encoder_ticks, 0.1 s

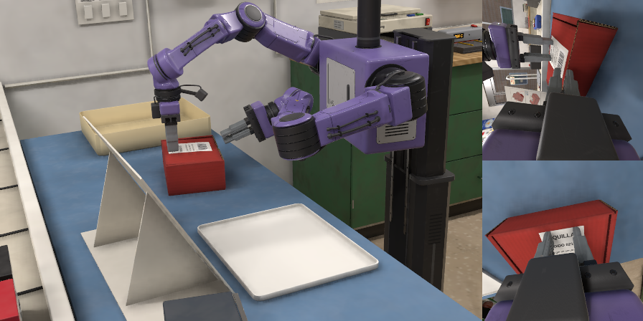R joints 122 2 46 63 -14 -88 70, 588 -35 973, 0 0 -100, -7 -100 0, 36. L joints 81 17 84 129 -119 -137 61, 441 -30 979, 94 -6 -34, -34 2 -94, 9. Torso joints 698. Base. Camera 749 1532 1481, -20 -92 -34, -97 23 -5
3437,2068,2571,2764,1886,1044,2848,36,2971,2239,2998,3519,699,484,2737,9,698,0,0,2048

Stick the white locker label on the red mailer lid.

3434,2066,2570,2765,1885,1046,2848,36,2957,2237,2947,3493,634,528,2740,9,698,0,0,2048
